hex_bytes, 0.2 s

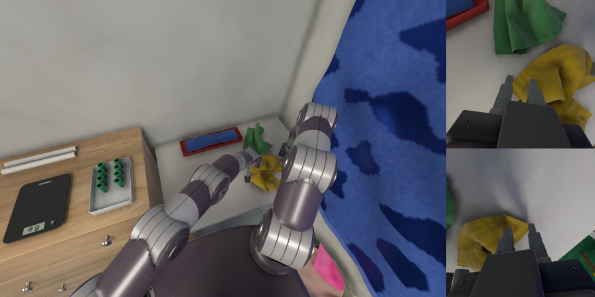R 311 792 516, 0 100 -1, 89 0 -45, 28. L 139 784 523, 18 86 47, 93 0 -36, 28. Base. Head -20 52. Camera 829, 0 79 61, 100 0 0

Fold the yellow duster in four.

8038048B6800800800B427BE8018AA800800800B25800800800800800
